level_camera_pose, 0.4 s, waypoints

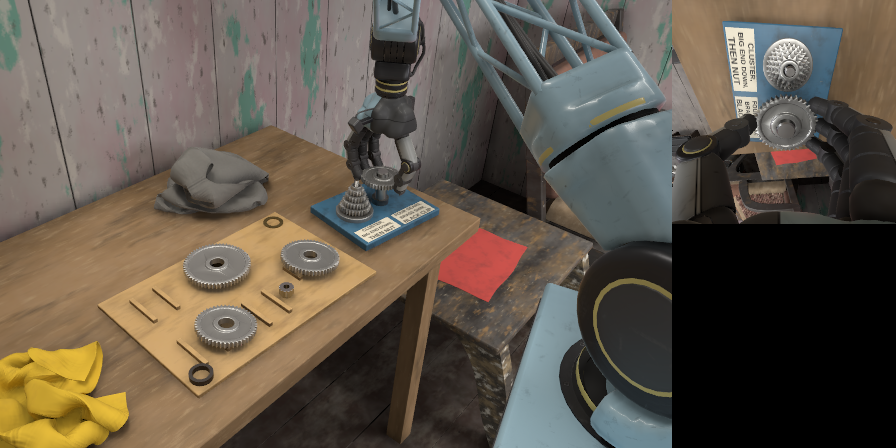R 124 634 1100, 1 100 0, -65 0 76, 76, tips 0 -48 176, 30 40 177, 0 52 178, -30 43 178. Camera 1483, 3 57 82, 100 -5 0
R531659525501600500435500576076t500500500i500500500m500500500r500500500

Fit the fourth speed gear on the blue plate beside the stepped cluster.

R531661525501600501435500576062t500538489i500482496m500471496r500479496
